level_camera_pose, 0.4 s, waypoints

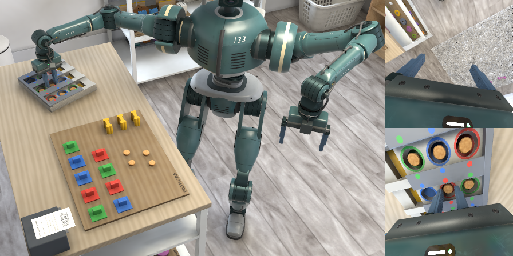R -563 1203 1585, 0 100 0, -72 0 -70, 28. L 358 1006 1041, 0 100 0, 97 0 -26, 110. Base. Camera 2092, 1 67 74, 100 -2 0
R359801646500600500428500430028 L590751510500600500597500474110 B500500500

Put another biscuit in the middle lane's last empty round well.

R363793642
